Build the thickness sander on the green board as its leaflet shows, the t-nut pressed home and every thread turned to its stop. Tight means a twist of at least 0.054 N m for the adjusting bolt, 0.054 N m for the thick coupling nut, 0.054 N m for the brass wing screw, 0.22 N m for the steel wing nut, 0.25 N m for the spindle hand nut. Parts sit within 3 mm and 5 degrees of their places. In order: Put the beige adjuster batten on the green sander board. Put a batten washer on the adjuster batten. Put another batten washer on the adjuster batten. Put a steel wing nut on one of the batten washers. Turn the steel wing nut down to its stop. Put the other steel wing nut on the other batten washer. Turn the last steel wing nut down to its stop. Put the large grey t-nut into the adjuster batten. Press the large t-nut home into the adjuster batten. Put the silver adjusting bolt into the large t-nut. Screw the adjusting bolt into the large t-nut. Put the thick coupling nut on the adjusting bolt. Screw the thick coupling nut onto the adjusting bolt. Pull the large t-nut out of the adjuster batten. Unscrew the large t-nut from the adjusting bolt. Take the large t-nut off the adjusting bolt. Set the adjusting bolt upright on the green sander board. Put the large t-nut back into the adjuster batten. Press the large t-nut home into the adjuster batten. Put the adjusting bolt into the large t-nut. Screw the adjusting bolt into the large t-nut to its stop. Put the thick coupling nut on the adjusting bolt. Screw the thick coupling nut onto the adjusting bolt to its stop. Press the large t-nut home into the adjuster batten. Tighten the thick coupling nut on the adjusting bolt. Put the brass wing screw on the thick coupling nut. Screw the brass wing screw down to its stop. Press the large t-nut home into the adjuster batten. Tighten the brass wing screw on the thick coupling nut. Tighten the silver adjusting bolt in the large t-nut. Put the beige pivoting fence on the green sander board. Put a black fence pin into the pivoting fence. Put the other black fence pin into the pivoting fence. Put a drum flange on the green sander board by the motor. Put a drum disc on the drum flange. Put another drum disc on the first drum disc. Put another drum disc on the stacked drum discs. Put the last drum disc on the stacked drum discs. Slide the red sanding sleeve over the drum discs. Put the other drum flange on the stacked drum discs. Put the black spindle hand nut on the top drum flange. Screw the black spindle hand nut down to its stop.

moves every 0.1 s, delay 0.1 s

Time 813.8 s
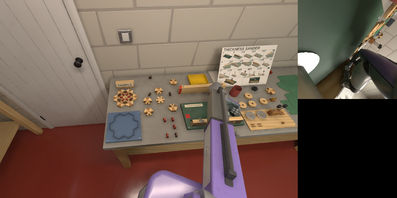C552 R631695359501522402593535509000t517532604i518563606m507533570r492528564l483531557e597664382

hold
hold
hold
Rt500502498i501496498r500500499
Rt499500500i500501500r500500501
Rt500499500r499500500
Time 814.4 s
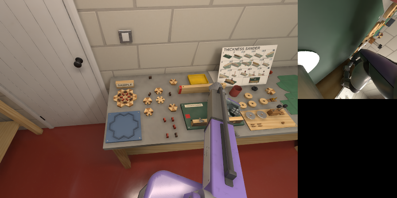C552 R631695359501522402593535509001t517532604i518563605m507533570r492528565l483531557e597664382

Rr500500499
Rt500498500i500501501r500500499
Ri500502501
Rt499494501i499506501m500500501r500500501l500500501
Rt498491500i498511500m500501508r500500504l500500502
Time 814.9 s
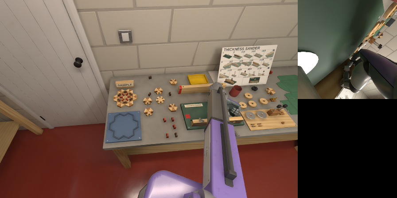C552 R631695359501522402593535509003t517530604i518564605m507533570r492528565l483531557e598664382

Rt498491501i498511500m500502509r499502509l499500509
R500499497t500493500m500502509l500500506
Ri499504500m499502508r499502507l500501509
Rt501499500i500500499m499502508r500502505l500502507
R499499497500500500500t501503500i501495499m500501504r500501502l500501504
